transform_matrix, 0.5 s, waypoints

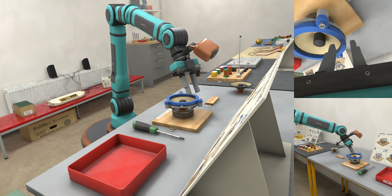R 789 -47 108, 47 -5 -88, 12 99 1, 31. Camera 1368 -647 346, -80 53 -30, 57 82 -8
matrix: -0.877 0.122 0.465 0.789 0.110 0.993 -0.052 -0.047 -0.468 0.006 -0.884 0.108; gripper: 0.031

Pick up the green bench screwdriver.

matrix: -0.875 0.000 0.484 0.760 0.003 1.000 0.005 -0.098 -0.484 0.006 -0.875 0.146; gripper: 0.054
